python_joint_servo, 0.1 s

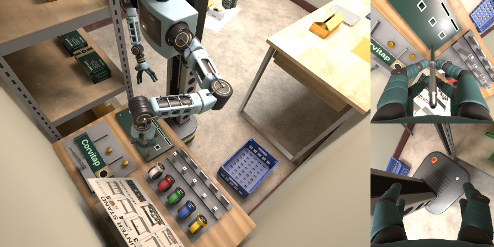R joints -23 52 -62 88 123 -8 5, 63 -168 591, 6 61 -79, 63 -64 -45, 112, tips 19 -66 131, 19 66 131, -19 66 131, -19 -66 131. L joints 50 84 -38 100 88 -103 -25, 416 462 1046, 0 0 -100, -78 63 0, 9, tips 19 13 130, 19 -12 130, -19 -6 128, -19 5 128. Torso joints 726. Base. Camera 589 856 1880, -36 -39 -85, -82 57 9
right.servo_j([-0.393, 0.914, -1.090, 1.543, 2.152, -0.141, 0.079])
right.gripper.move(0.112)
right.move_thumb(0.019, -0.066, 0.131)
right.move_index(0.019, 0.066, 0.131)
right.move_middle(-0.019, 0.066, 0.131)
right.move_ring(-0.019, -0.066, 0.131)
left.servo_j([0.877, 1.461, -0.667, 1.742, 1.538, -1.794, -0.433])
left.gripper.move(0.009)
left.move_thumb(0.019, 0.013, 0.130)
left.move_index(0.019, -0.012, 0.130)
left.move_middle(-0.019, -0.006, 0.128)
left.move_ring(-0.019, 0.005, 0.128)
torso.move(0.726)
base.move(0.000, 0.000, 0.000)

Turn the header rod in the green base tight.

right.servo_j([-0.391, 0.916, -1.094, 1.546, 2.151, -0.137, 0.082])
left.servo_j([0.902, 1.422, -0.675, 1.740, 1.517, -1.817, -1.071])
left.gripper.move(0.000)
left.move_thumb(0.018, 0.003, 0.126)
left.move_index(0.019, 0.002, 0.125)
left.move_middle(-0.019, 0.000, 0.125)
left.move_ring(-0.019, -0.002, 0.125)
